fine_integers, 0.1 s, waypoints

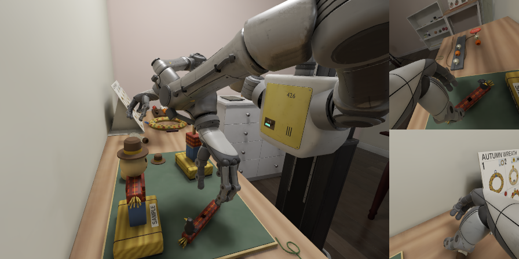R 657 -306 938, 39 33 -86, 64 -76 0, 50, tips 13 18 134, 26 84 136, 7 83 136, -11 43 71. L 506 218 884, 18 8 -98, 40 -92 0, 49, tips 13 -18 134, 25 -84 136, 6 -81 135, -11 -44 72. Base. Camera 665 553 1156, -31 -90 -31, -95 31 3
65654,-30589,93805,-26882,-9817,-7450,4955,1317,1785,13441,2554,8371,13559,698,8348,13561,-1097,4349,7142,50614,21836,88412,-30197,-6319,-2942,4852,1320,-1777,13393,2509,-8398,13560,637,-8100,13546,-1095,-4364,7174,0,0,0

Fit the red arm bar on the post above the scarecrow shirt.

65670,-30580,93793,-26885,-9822,-7443,4997,1326,1704,13455,2553,8377,13560,696,8339,13557,-1048,4347,7151,50103,21569,88085,-29657,-9005,-1701,3821,1399,-2243,13391,2570,-7753,13561,637,-7608,13545,-1095,-4366,7200,20,11,-5
